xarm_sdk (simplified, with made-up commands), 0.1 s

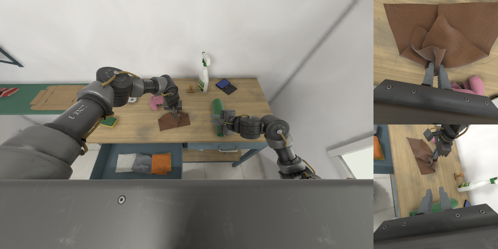R 482 -139 1028, 61 51 -61, 71 1 71, 18. L 638 84 888, 27 0 -96, 0 100 0, 11. Base. Head 0 59. Camera 118 -1 1572, 52 0 -86, 0 -100 0
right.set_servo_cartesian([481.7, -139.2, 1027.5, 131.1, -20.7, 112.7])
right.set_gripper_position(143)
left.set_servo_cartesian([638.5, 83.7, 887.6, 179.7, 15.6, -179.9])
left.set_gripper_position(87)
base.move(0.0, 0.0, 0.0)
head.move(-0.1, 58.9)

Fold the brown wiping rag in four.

right.set_servo_cartesian([485.1, -135.1, 1027.1, 132.6, -21.3, 111.1])
left.set_servo_cartesian([637.6, 84.1, 890.4, 179.7, 15.6, -179.7])
left.set_gripper_position(206)
